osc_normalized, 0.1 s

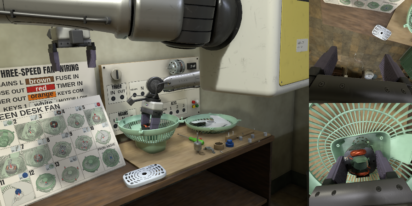R 553 -47 115, 2 22 -97, 100 -7 1, 62. L 416 306 402, 0 0 -100, 0 -100 0, 94. Base. Camera -314 591 431, 77 -60 -20, -62 -78 -6

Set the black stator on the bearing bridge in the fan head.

[0.001, 0.000, -0.074, 0.000, 0.000, 0.000, -0.15, 0.000, 0.000, 0.000, 0.000, 0.000, 0.000, -1.00, 0.000, 0.000, 0.000]
